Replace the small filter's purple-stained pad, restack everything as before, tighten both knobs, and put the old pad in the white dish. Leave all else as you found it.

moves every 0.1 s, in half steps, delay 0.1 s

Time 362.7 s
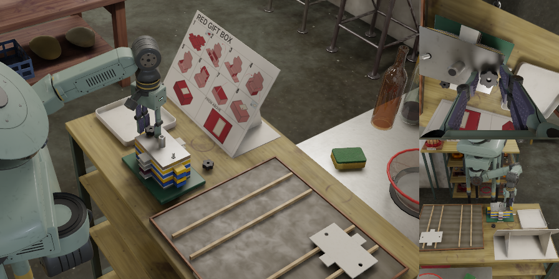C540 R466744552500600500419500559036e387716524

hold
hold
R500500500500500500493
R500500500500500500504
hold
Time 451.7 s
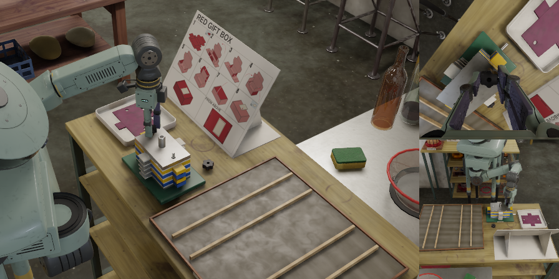C540 R466742552500600500517500599031e386711522

R500502500500594500500e499506502
R500502500500606500500e498502499
R500502500500612500500e499506502
R500502500500614500500e497504501
R500502500500612500500e499504502
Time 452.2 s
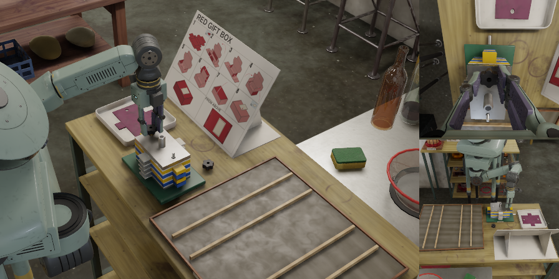C540 R466742552500600500585500552031e387712523

R500502500500610500500e497504501
R500502500500612500500e498510504
R498502499500612500500e496500498
R498502499500610500500e497504501
R498502499500610500500e498500499
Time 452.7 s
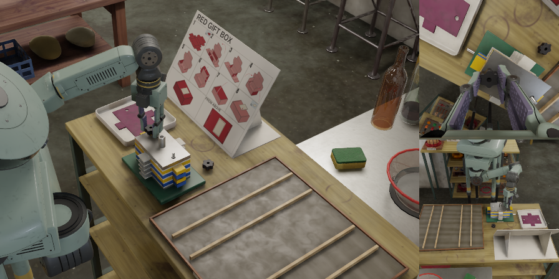C540 R466742552500600500588500453031e387713523

R498502499498610499500e498500499
R498502499500612500500e497498496
R498502499500612500500e499504502
R498502499500612500500e500500500
R498502499500610500500e499496497
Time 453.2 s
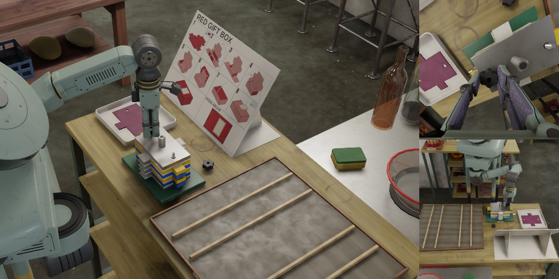C540 R466743552500600500503500400031e387713523

R498502499499612502500e500502500
R498502499499610502500e499504502
R498502499500612500500e501504503
R500502500500610500500e499494497
R500504500499612502500e502502501
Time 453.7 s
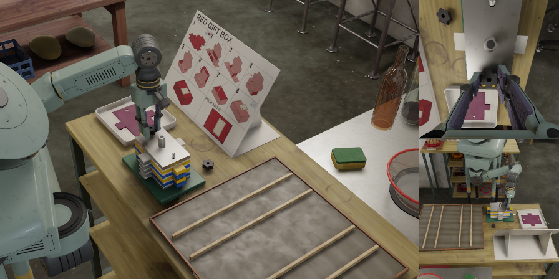C540 R466743552500600500415501447031e386713523

R500504500500610500500e500500500
R500504500500610500500e500500500
R500504500500612500500e498498499
R500504500500606500500
R500504500500588500500e504522511
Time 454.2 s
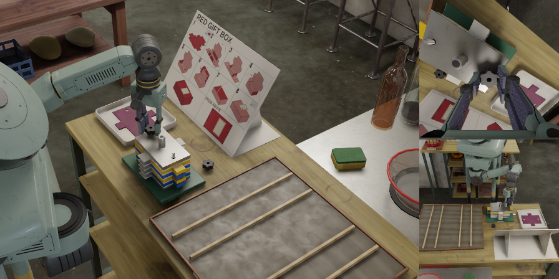C540 R466743552500600500412500547031e386713523

R500504500500562500510
R500504500500534500500
hold
hold
R500498500
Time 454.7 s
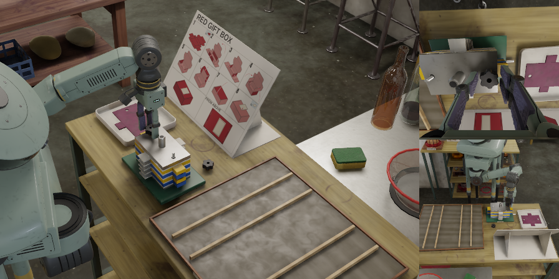C540 R466743552500600500445500584041e387717525

hold
hold
R500500500500460500500
R500500500500418500500
R500500500500398500500
R500500500500392500500e496478489
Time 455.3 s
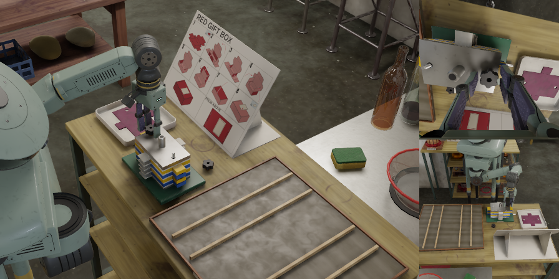C540 R466743552500600500423500563041e387714523

R500500500500388500500e499494497
R500500500500390500500e500502500
R500500500500388500500e500500500
R500498500500390500500e500498500
R500500500500388500500e500500500
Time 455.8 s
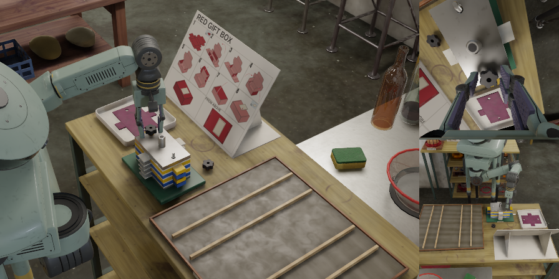C540 R466743552500600500406500467041e386711522

R500500500500388500500e500502500
R500500500500388500500e500500500
R500500500500390500500e499502502
R500500500500388500500e499504502
R500500500500390500500e500500500
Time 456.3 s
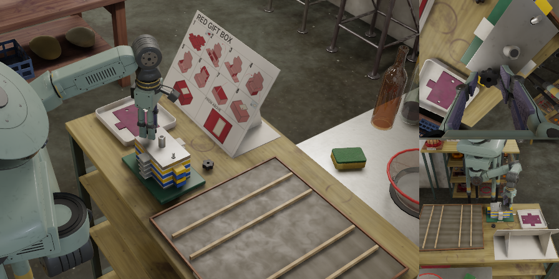C540 R466743552500600500483500402041e386711522

R500500500500388500500e499498497
R500500500500390500500e500502500
R500500500500390500500e500502500
R500500500500390500500e500498500
R500500500500388500500e500498500
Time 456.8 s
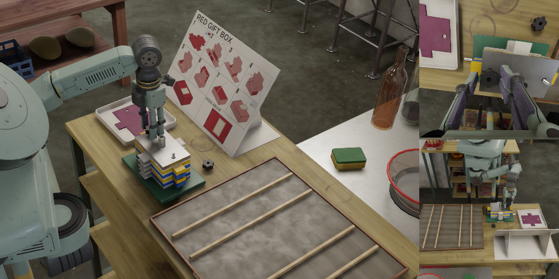C540 R466743552500600500576500435041e386712522

R500500500500388500500e500500500
R500500500500390500500e500500500
R500498500500390500500e500498500
R500500500500390500500e501504503
R500500500500392500500e501504503
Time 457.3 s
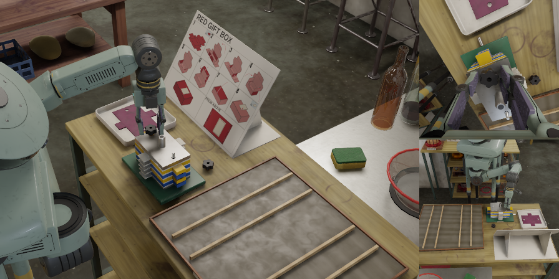C540 R466743552500600500594500534041e386711522

R500500500500400500500e500500500
R500500500500412500484e501498498
R500500500500444500500
R500500500500476500500
hold
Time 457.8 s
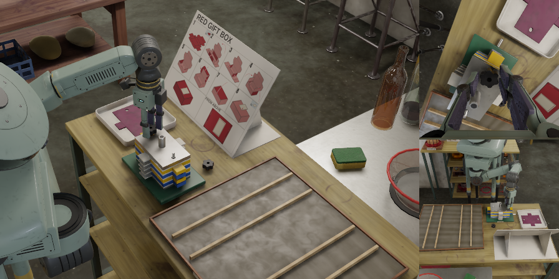C540 R466743552500600500539500592035e386711522

hold
hold
R500500500500500500493
R500500500500500500504
hold
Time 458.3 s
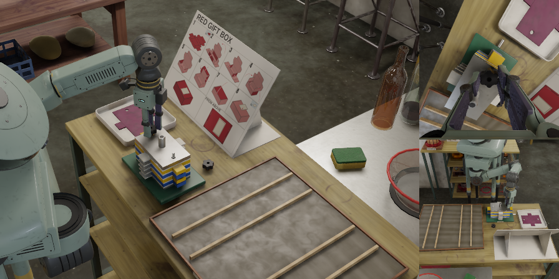C540 R466743552500600500537500593031e386711521

hold
R500500500500542500500
R500500500500586500500e502518510
R500500500500606500500e501512507
R500500500500608500500e498498499
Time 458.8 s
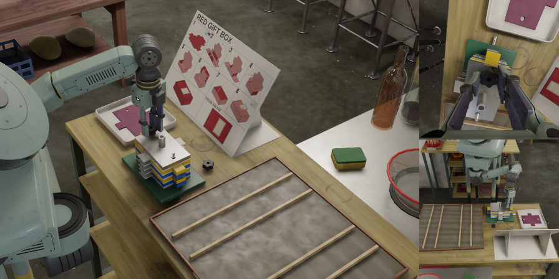C540 R466743552500600500571500570031e387713523

R500500500500608500500e501504503
R500500500500612500500e500500500
R500500500500612500500e501496498
R500500500500610500500e499496497
R500500500500610500500e501504503
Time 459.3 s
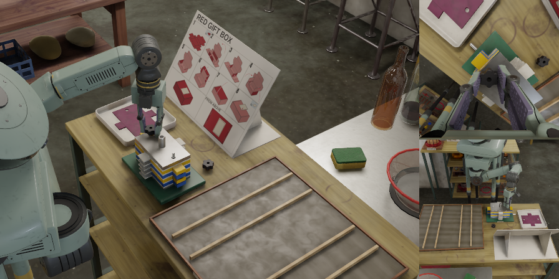C540 R466743552500600500597500475031e386713523

R500500500500610500500e500500500
R500500500500610500500e499496497
R500500500500614500500e500500500
R500500500500610500500e500500500
R500500500500610500500e499504502
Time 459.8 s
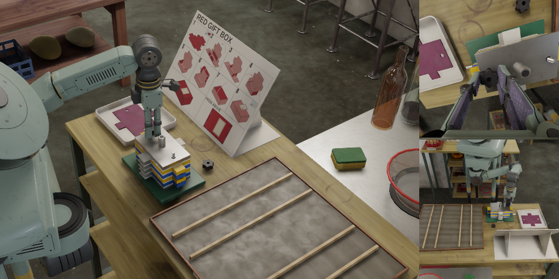C540 R466743552500600500527500404031e387713523

R500500500500612500500e499496497
R500500500500612500500e499504502
R500500500500610500500e500500500
R500500500500612500500e501506503
R500500500500610500500e498500499
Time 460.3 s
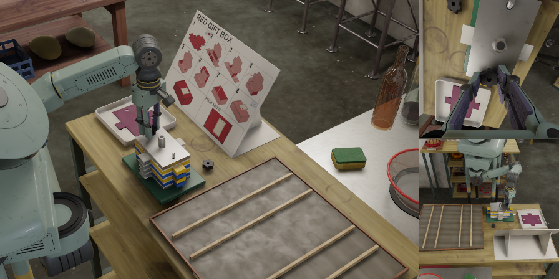C540 R466743552500600500430500429031e387713523

R500500500500610500500e498500499
R500500500500612500500e499496497
R500500500500610500500e499504502
R500500500500610500500e500500500
R500500500500608500500
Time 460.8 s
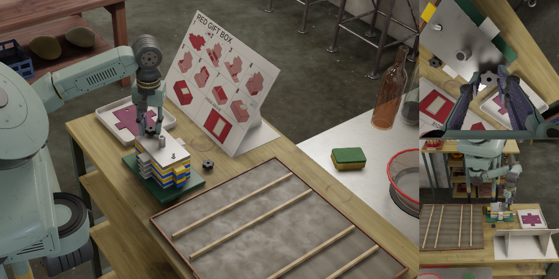C540 R466743552500600500403500524031e387713523

R500500500500604500500e499506502
R500500500500592500510e498498499
R498500499500556500500
hold
R500502500500502500500
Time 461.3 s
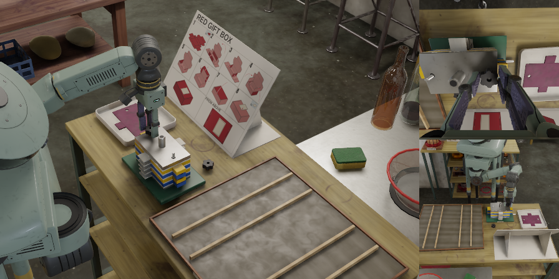C540 R466743552500600500445500583038e387715524

hold
hold
hold
R500498500500460500500
R500498500500420500500
R500500500500400500500e496482489
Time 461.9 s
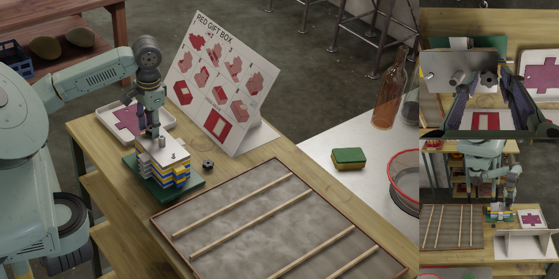C540 R466743552500600500435500576041e387714523

R500500500500394500500e499498497
R500500500500388500500e500502500
R500500500500390500500e498500499
R500500500500390500500e498498499
R500500500500390500500e499504502
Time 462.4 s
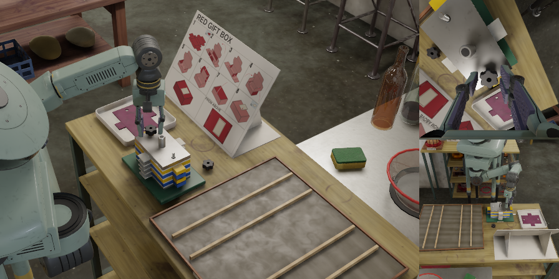C540 R466743552500600500401500487041e386711522

R500500500500390500500e498502499
R500500500500390500500e499498497
R500500500500388500500e499496497
R500500500500388500500e499502502
R499500502500388500500e499504502
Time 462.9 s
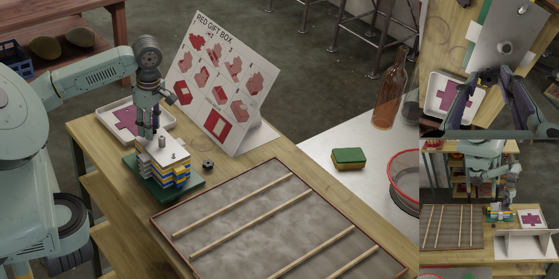C540 R466743552500600500461500408041e386711522

R500500500500390500500e498502499
R500500500500388500500e498500499
R500500500500390500500e499502502
R500500500500390500500e499504502
R500500500500390500500e501498498
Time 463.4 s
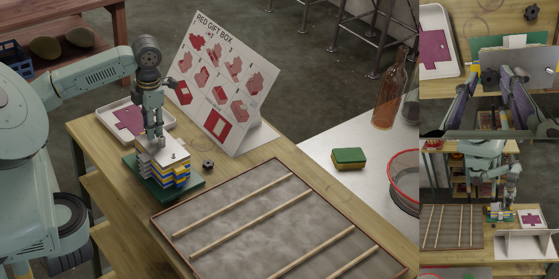C540 R466743552500600500561500421041e386712522

R500500500500390500500e499496497
R500500500500390500500e500500500
R500500500500390500500e500500500
R500500500500390500500e500498500
R500500500500390500500e501502503
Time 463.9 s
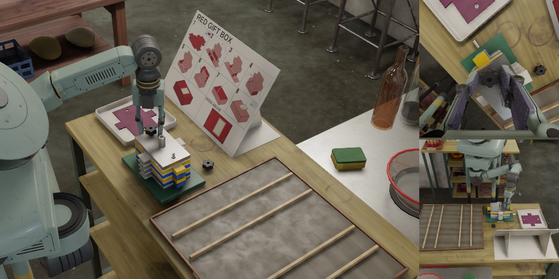C540 R466743552500600500599500512041e386711522

R500500500500390500500e501504503
R500500500500400500500e502500501
R500500500500418500484e502500501
R500500500500450500500
R500500500500478500500
